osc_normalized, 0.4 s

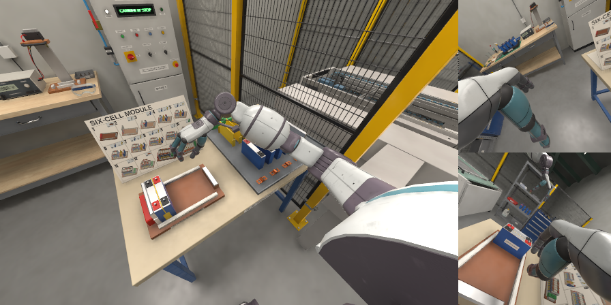R 623 -85 162, 5 39 -92, -11 92 39, 30, tips 21 33 154, 29 83 154, 5 83 154. L 456 519 330, 1 0 -100, -94 -34 0, 119, tips 21 13 152, 30 -130 154, 6 -130 154. Base. Head -28 46. Camera 168 -38 618, 61 -33 -72, -47 -88 0

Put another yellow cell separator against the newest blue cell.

[0.292, -0.458, -0.001, -0.132, -0.087, -0.029, 0.50, 0.000, 0.000, 0.000, 0.000, 0.000, 0.000, 0.000, 0.000, 0.000, 0.000, 0.000, 0.000, 0.000, 0.000, 0.000, -1.00, 0.000, 0.000, 0.000, 0.000, 0.000, 0.000, 0.000, 0.000, 0.000, 0.000, 0.000, 0.000, 0.000, 0.000]
